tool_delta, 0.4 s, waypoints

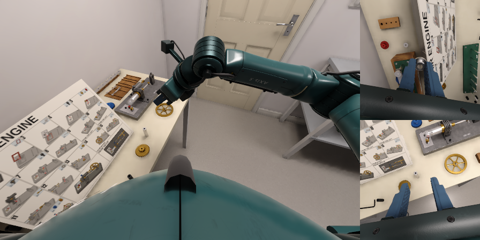R -58 291 339, -55 77 33, 50 -1 86, 38. L -478 216 188, 0 100 10, 71 7 -70, 16. Base. Head 0 50. Camera 557, 0 77 64, 100 0 0

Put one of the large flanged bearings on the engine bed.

R500500500500500500500 L646540507504504522484 B500500500
